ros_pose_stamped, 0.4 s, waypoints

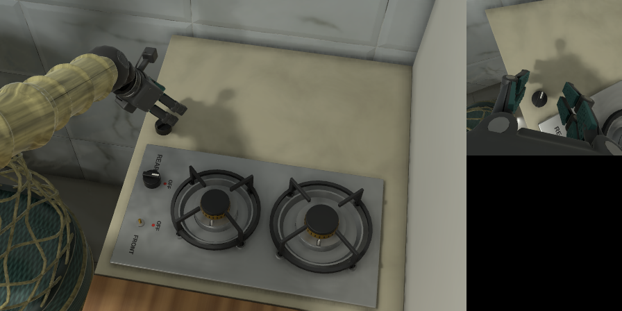R 570 175 68, 29 41 -86, 83 -56 1, 64. Camera 923 -630 1156, -14 54 -83, 97 24 0
pose: {position: {x: 0.5699, y: 0.1753, z: 0.0679}, orientation: {x: -0.853, y: -0.452, z: -0.231, w: 0.119}}
gripper: {position: 0.0640}

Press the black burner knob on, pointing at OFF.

pose: {position: {x: 0.5711, y: 0.1748, z: 0.0614}, orientation: {x: -0.862, y: -0.435, z: -0.232, w: 0.117}}
